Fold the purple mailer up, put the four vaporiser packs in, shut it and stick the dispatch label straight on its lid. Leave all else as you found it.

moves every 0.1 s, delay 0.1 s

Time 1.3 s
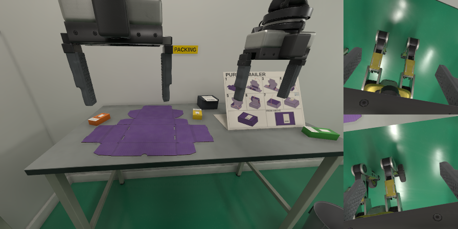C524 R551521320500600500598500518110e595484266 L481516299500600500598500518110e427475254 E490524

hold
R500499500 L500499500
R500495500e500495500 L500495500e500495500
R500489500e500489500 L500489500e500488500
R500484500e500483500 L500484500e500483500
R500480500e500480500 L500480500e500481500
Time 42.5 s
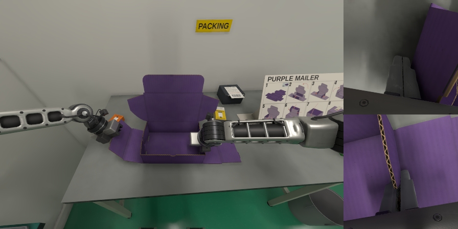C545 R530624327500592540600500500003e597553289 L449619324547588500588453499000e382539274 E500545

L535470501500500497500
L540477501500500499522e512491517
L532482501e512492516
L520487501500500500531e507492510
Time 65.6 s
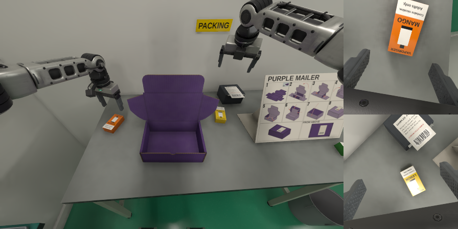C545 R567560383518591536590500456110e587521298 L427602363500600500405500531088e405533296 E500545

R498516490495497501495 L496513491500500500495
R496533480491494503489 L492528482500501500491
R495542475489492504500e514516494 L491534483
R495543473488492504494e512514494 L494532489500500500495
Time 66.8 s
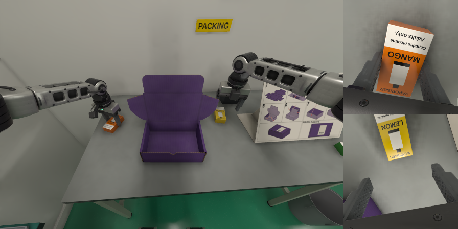C545 R563600358501600501598500481088e595538293 L423622357500600500405500532052e401542293 E500545

hold
hold
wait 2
R499501502
hold
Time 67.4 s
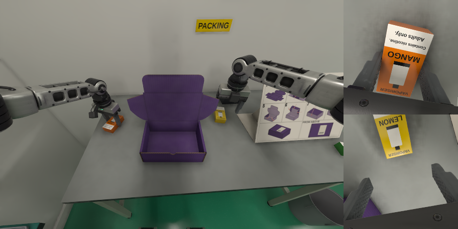C545 R563601357500600500598500481088e595539293 L423622357500600500405500532052e401542293 E500545

hold
hold
R501514511500499500495 L500484500
R503528521500499500491 L500464500500501500500
R503534519 L500453501500505500500
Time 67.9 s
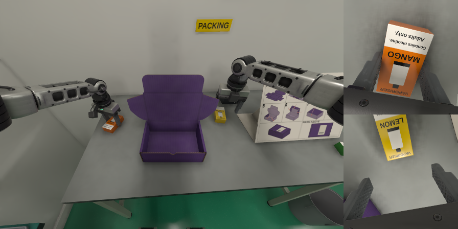C545 R563603359500600500598500482085e593540294 L423620356500600500405500532052e400541292 E500545

R502532513500500500495 L500455500499511500500
R501528507 L500459500499515500500
R500523503501500500495 L500463500500517500500
R500518501 L500464500500519500500
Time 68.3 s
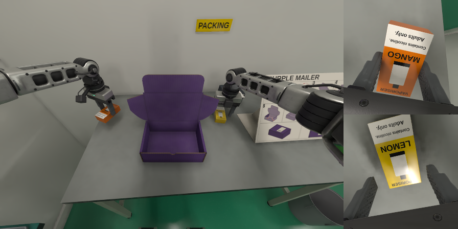C545 R564617365500600499598500482074e583547298 L423601356500600500411500545052e397532290 E500545

R500514500500500500479 L500464500500519500500
R500508500500500500500 L500465500500519500500
L500466500500519500500
L501466501499519500500e502483499
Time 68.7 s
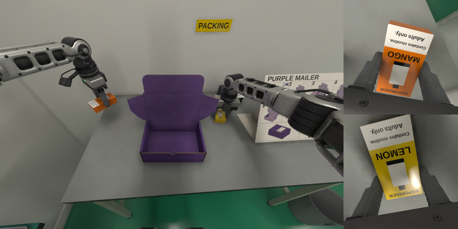C545 R564622366500600500598500482053e581550298 L423585357500600501427500569052e396526290 E500545

R499505499500500500494 L501465501499518500500
L502465500500518500500
L503467497500519500500
L507469492500519500500
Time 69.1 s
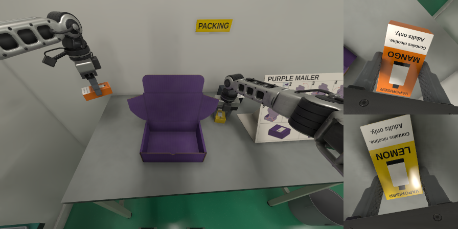C545 R564622366500600500598500482052e582550298 L423570356500600500449500586052e397519289 E500545

L512474487500519500500
L517484481500519500500
L521494476499518500500
L523502475499518500500
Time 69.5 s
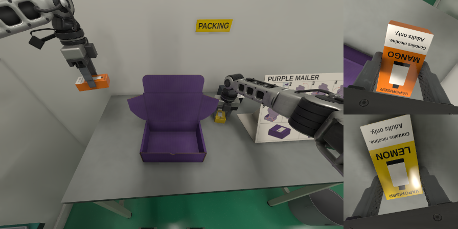C545 R564622366500600500598500482052e582550298 L428559351500600501477500597052e395515287 E500545

L522507475500519500500
L522510475500519500500
L522511476499518500500
L522511476499519500500
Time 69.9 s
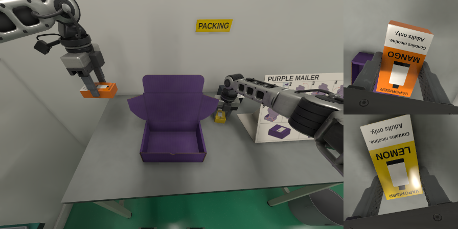C545 R564622366500600500598500482052e582550298 L438561339500600501505499600052e392516284 E500545

L522511475500519499500e498501498
Re499498502 L522511475500518499500
L522510475499518500500
L522510475499519500500
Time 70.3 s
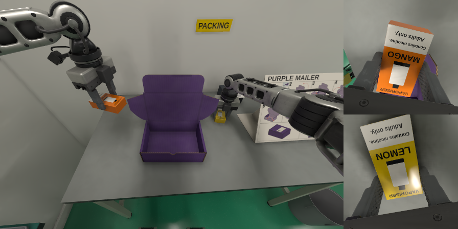C545 R564622366500600500598500482052e582549298 L447566328500600501533499595052e391517284 E500545

L522511476500519500500
L522511476500519500500
L522511477499519500500
L524513479499519500500
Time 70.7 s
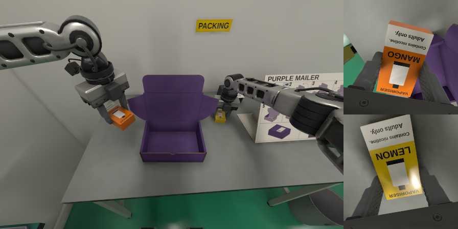C545 R564622366500600500598500482052e582548298 L457571317500600500558500581052e392518285 E500545

L525515482500518500500
L526518489500518500500
L527520496500519500500
L526522504499519500500e523507517
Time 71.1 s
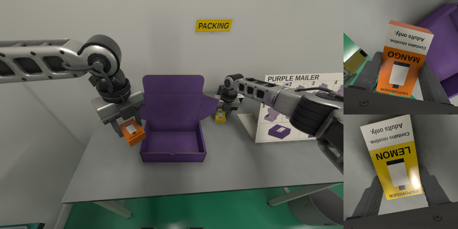C545 R564622366500600500598500482052e582548298 L468577309500600500579500562052e398521291 E500545

L524522511500519499500
L522521517500519499500
L520521520500518500500
L519521521500518500500
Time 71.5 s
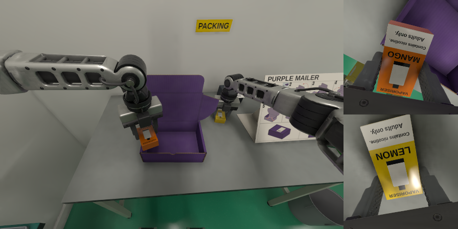C545 R564622366500600500598500482052e582548298 L478587313500600499593500536052e408525298 E500545

L519521521500519500500
L519520521501519500500
L517519519501517499500
L511512512501511499500
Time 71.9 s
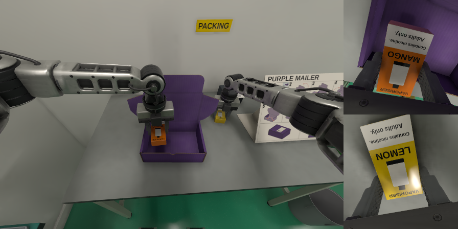C545 R564622366500600500598500482052e582548298 L487596322499600499600501509052e419530302 E500545

hold
L500500501500500500500
hold
hold
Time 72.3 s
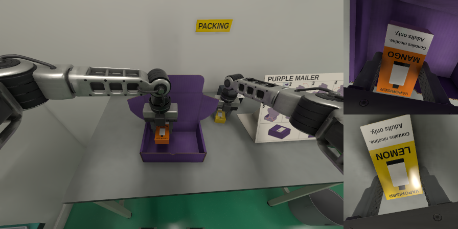C545 R564622366500600500598500482052e582548298 L490599325500600500600500499052e422532303 E500545

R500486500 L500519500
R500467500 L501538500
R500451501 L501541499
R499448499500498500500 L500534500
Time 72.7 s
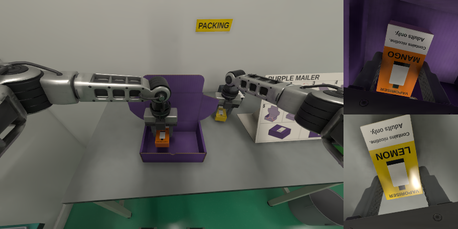C545 R564616365500600500598500482052e584545298 L490608325500600499600500499052e423536303 E500545

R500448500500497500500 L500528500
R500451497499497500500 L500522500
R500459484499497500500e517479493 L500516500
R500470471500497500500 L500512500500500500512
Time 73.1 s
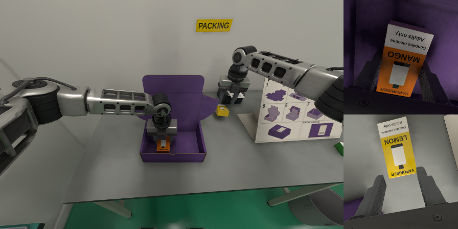C545 R564593365500600500599500485047e589536297 L490620325500600500600500499052e425543303 E500545

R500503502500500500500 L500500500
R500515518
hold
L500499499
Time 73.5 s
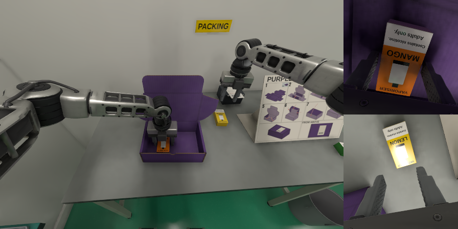C545 R564590363500600500599500487047e590534296 L490622325500600499600500499064e425544302 E500545

hold
R500503501500500500524 L500499500
R502515503500499500500 L499484500
R506531504500498500527 L497465499
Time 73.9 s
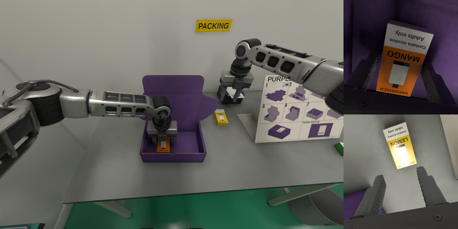C545 R564590363500600500599500487061e590534296 L490622325500600500600500499064e425544303 E500545

R507542505500496500500 L493456498500495500500
R507545505500496500500 L488457495500489500500
R505541504500497500500 L482461492500485500500
R503536502501497500500 L477465490499482500500
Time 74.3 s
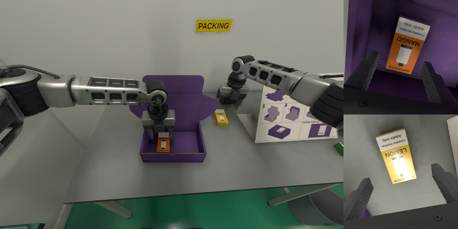C545 R567606365500600500600500491088e587542297 L487605324500600500600500507064e419535302 E500545

R501530501501498500500 L472470489499481500500
R500524501 L468474487500482500500
R500518501 L466476485500482500500
R500514500500500500460 L466477485499482500503
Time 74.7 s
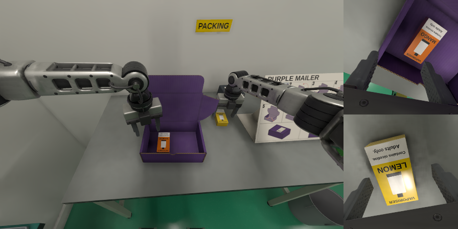C545 R567620366500600500600500494088e583548297 L475591319501600500594499534064e406528296 E500545

R500508499 L466477486499482501500
R500503500 L467478487500482501500
L478486491500488500500
L491495496
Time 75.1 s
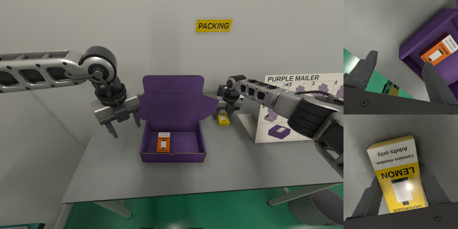C545 R567624366500600500600500494053e581550298 L460581313500600501581499558067e392524286 E500545

R501501500500500500494
hold
hold
hold
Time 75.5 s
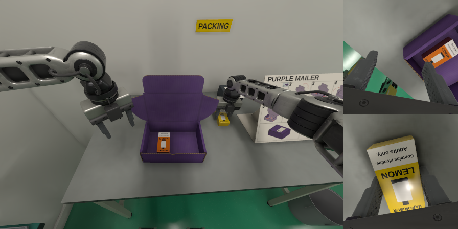C545 R567624366500600500600500494052e582550298 L458580312501600500579499561067e390524284 E500545

R500481500 L486491494500492500504
R500461501e515478499 L472481488500484500508e479491476
R499447501 L465477485500482500500e476491468
R500446499 L465477485500482500505
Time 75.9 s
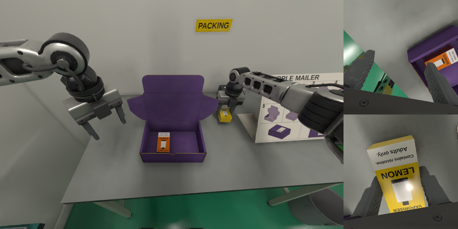C545 R567613366500600500600500494052e585546297 L450574308500600500569499573075e386522279 E500545

R500447500 L466477486499482500500
R500447500500499500500 L466477486499482500504
R500446500 L465478485500482501500
R500446500 L465478485500481501504
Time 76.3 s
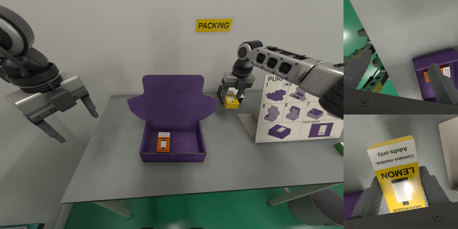C545 R567589366500600500600500495052e589535297 L435564302501600500546499589084e376521264 E500545

R500447500e497473501 L466478485499481500500
R500447500e494472502 L466478486499482500500
R500447500500499500500e492473501 L467478487500483501500
R498449498 L471481488500485501500
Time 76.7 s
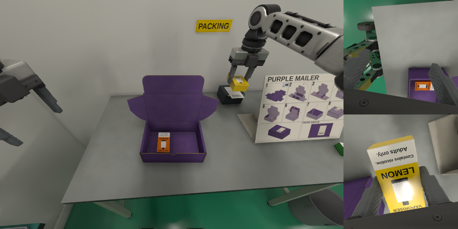C545 R568566366500600500600500495052e588524297 L420554296501600500520500598088e371523249 E500545

R492452490 L483488493500491500500
R486460480 L494496498
R479480470
R474500462500499500500e524496486
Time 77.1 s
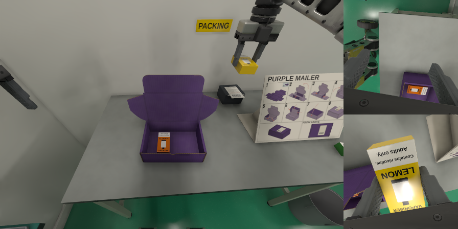C545 R563547360500600501600500496052e587515296 L413550293501600500509499600088e369524243 E500545

R472514459499499500500e523501486
R471519458e518505489
R471522459
R471521459 L500500500
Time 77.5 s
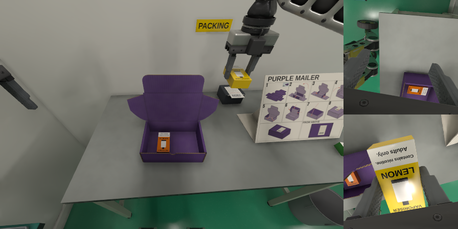C545 R551552342501600501600499497052e597515291 L413550293500600500509500600088e369524243 E500545

R471521459499499501500
R470521460
R470522461
R469524463
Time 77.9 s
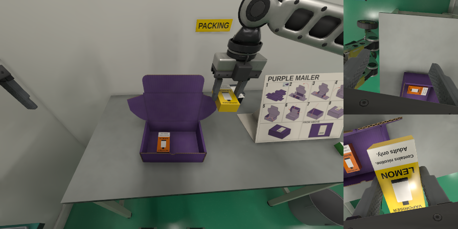C545 R538561325500600500600500498052e600519289 L413550293500600500509500600088e369524243 E500545

R468529470e488508510
R467535481e482511514
R468539497500499500500e478514516
R471541510e476521516
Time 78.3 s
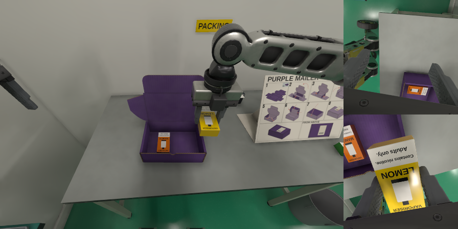C545 R524575314500600500600500498052e595523294 L413550293500600500509500600088e369524243 E500545

R474540520500499501500e474525514 Le500499499
R476539524
R480535523
R483529519
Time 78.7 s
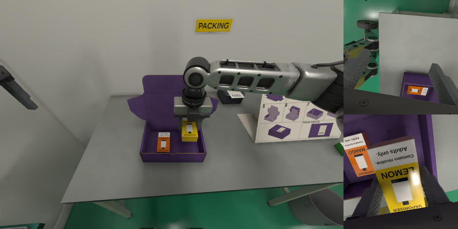C545 R513592322500600499600500499052e583533300 L413550293500600500509500600088e369524243 E500545

R491517512
R497505505
hold
hold
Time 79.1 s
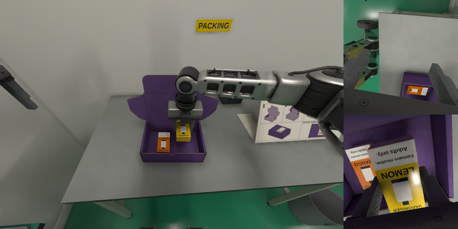C545 R510599327500600500600500499052e577537302 L413550293500600500509500600088e369524243 E500545

hold
hold
R501499500
R501499499
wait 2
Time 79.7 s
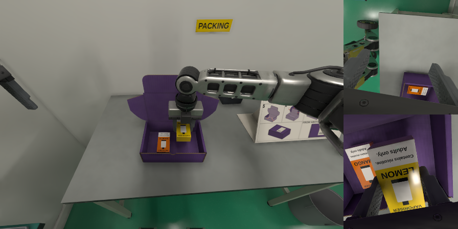C545 R510598326500600500600500499052e577537302 L413550293500600500509500600088e369524243 E500545

hold
R500519500
R500538500
R500542500
R500535500
